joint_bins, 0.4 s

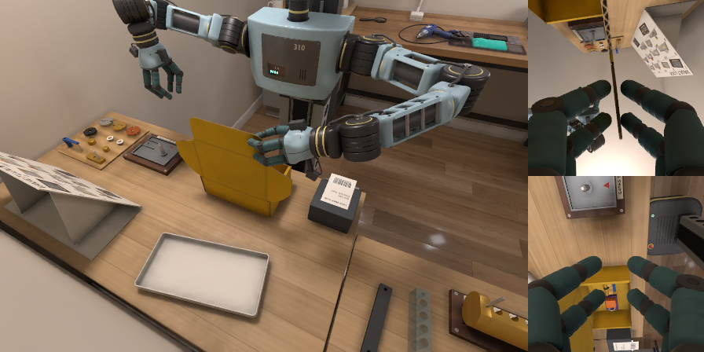R joints 133 71 -109 113 -63 99 49, 396 -276 263, 1 14 -99, -100 8 0, 22, tips 19 -20 130, 19 18 130, -19 19 130, -19 -19 130. L joints 101 57 -98 94 -22 53 8, 516 87 269, 5 -93 -37, 99 0 15, 8, tips 19 12 131, 19 -12 130, -19 -12 131, -19 12 131. Torso joints 682. Base. Camera 892 295 647, -59 -31 -74, -43 90 -3

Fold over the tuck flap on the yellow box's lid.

95 103 135 78 155 88 89 0 128 137 125 128 114 122 128 114 122 128 142 123 116 149 139 161 115 95 84 18 128 131 130 128 124 130 128 124 130 128 132 130 128 128 128 128
